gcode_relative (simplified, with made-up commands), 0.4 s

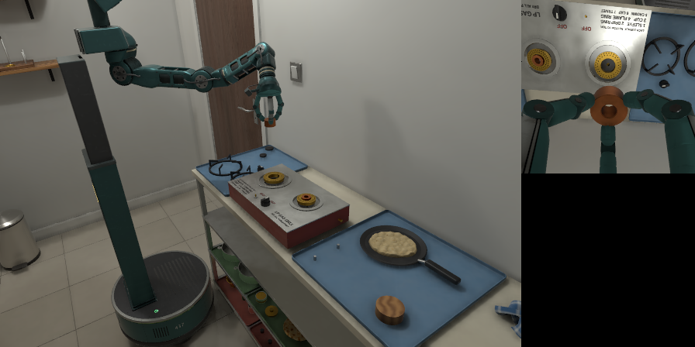R 487 -459 357, 0 0 -100, 41 91 0, 38, tips 0 -26 152, 24 14 152, -24 14 152. Base. Camera -173 -1580 789, 42 78 -46, 86 -50 -7

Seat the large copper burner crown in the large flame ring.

G91 G1 X0.1 Y-0.1 Z-33.4 A0.1 B0.1 C0.0 S23.6
